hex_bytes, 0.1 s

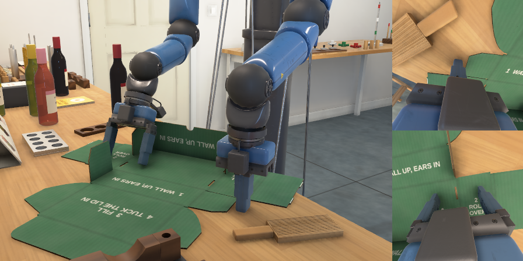R -168 351 898, -21 89 -42, -90 0 44, 94. L 89 359 677, 0 100 0, -89 0 45, 0. Base. Camera 371, 0 30 95, 100 0 0

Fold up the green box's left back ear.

800800800800800800000800800800800800800FFF800800800
